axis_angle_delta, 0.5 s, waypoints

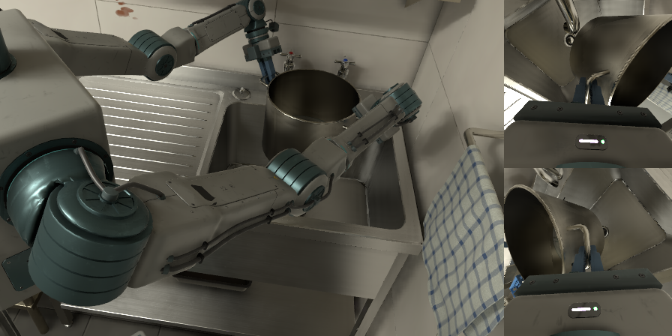R 848 -28 471, 18 52 -83, 16 -85 -50, 9. L 807 286 466, 3 -55 -84, 18 -82 54, 9. Camera 22 -548 1197, 48 54 -69, 79 -61 7

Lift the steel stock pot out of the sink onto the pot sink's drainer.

right position: -0.7 0.3 1.0; rotation: 0.79 -0.15 0.60 1.3; gripper: 0.0
left position: -0.7 0.2 1.0; rotation: -0.03 -0.48 0.88 0.6; gripper: 0.0
